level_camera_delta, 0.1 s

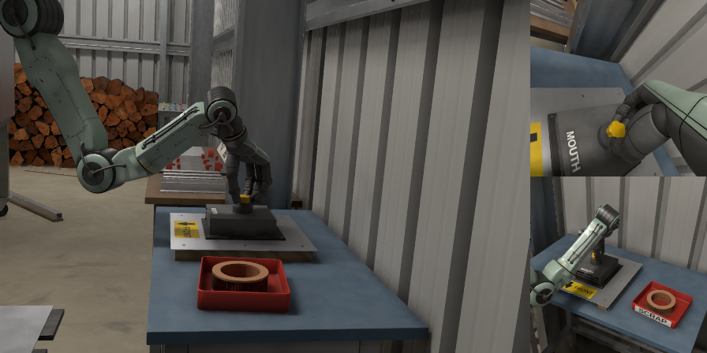R -36 311 1383, 0 100 0, 60 0 80, 26, tips 19 34 148, 27 80 149, 6 80 149, -16 76 146. Base. Camera 401, 1 18 98, 100 -7 0

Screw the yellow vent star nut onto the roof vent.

R500500501500544500485t504535486i499477492m501489496r500500500 B500500500
